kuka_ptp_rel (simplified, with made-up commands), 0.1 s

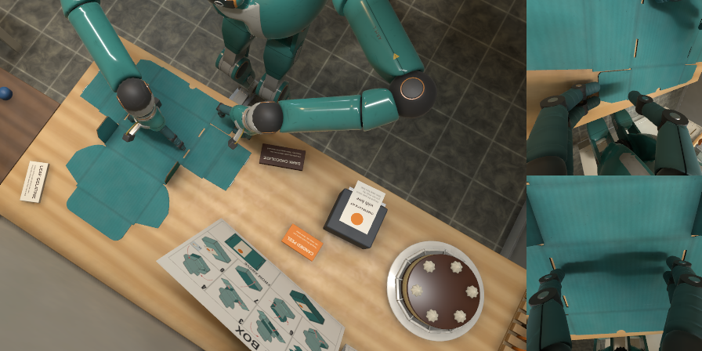R joints 102 24 -94 72 -82 72 -24, 509 19 26, 4 -2 -100, 2 -100 2, 126, tips 0 -80 143, 12 79 144, -12 79 144. L joints 71 80 -75 122 -78 47 -40, 375 170 37, 2 -51 -86, 2 -86 51, 39, tips 0 29 146, 12 -28 147, -12 -28 147. Torso joints 478. Base. Camera 636 466 1105, -17 -13 -98, -57 82 -1

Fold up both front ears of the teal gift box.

R: PTP_REL {A1 0.00, A2 -0.06, A3 0.00, A4 -0.08, A5 0.01, A6 0.02, A7 -0.02}
L: PTP_REL {A1 -0.22, A2 -0.01, A3 -0.07, A4 -0.16, A5 -0.02, A6 -0.15, A7 -0.29}
L: GRIP(39.4)
